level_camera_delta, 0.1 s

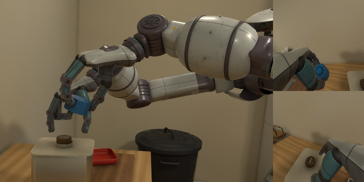R -192 314 1002, 2 93 -38, -100 1 -4, 53, tips 21 7 153, 22 108 154, 9 54 93. L -128 184 818, -34 93 -9, 77 33 54, 51, tips 22 -19 153, 30 -92 155, 6 -89 153. Camera 528, 1 19 98, 100 -6 0

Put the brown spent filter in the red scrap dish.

R499499490500500500495t501505500i500495500m500500500 L500500500500500500485t502489499i499509499m500500501
